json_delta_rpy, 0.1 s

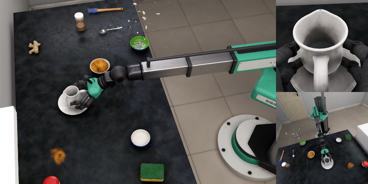R 835 710 50, 63 59 -51, 69 -72 0, 62, tips 19 -40 146, 18 38 146, -18 39 146, -18 -40 146. Camera 126 1333 1320, 30 -51 -80, -85 -53 1

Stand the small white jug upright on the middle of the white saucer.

{"arm": {"grip": 0.53, "thumb": {"thumb_x": 0.0, "thumb_y": -1.1, "thumb_z": -0.1}, "index": {"index_x": 0.0, "index_y": 3.0, "index_z": 0.1}, "middle": {"middle_x": 0.0, "middle_y": 3.0, "middle_z": 0.1}, "ring": {"ring_x": 0.0, "ring_y": -2.1, "ring_z": -0.1}}}
